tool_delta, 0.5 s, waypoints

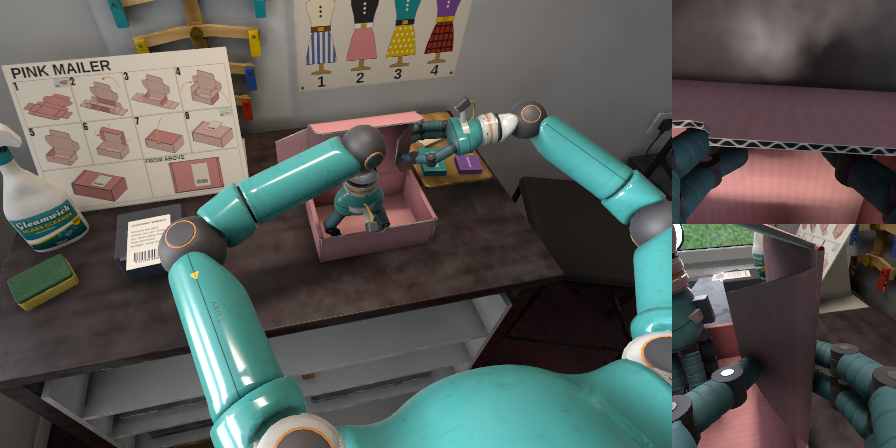R 147 519 658, -96 27 -5, -6 0 100, 28, tips 0 -24 146, 12 21 147, -12 21 147. L 49 642 533, 0 100 6, -97 1 -23, 50, tips 0 34 145, 12 -33 146, -12 -33 146. Base. Camera 662, 1 75 66, 100 -1 0

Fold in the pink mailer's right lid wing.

R504507516500500500479t500512498i500491498m500490498 L501501511498500500502t500499500i500495502m500501500
